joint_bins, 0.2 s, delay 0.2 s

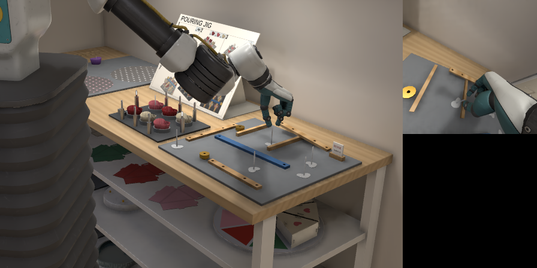R joints -10 50 90 15 -63 72, 367 -598 879, 0 1 -100, 50 -87 -1, 4, tips 15 33 124, 15 61 126, 7 44 74, -10 40 66, -21 39 60. Torso joints 438. Base. Camera -1126 -577 1447, 92 11 -38, 13 -99 1

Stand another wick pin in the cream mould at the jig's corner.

128 127 127 127 129 128 11 128 128 128 128 128 128 128 128 128 128 128 128 128 128 128 128 128 128 128
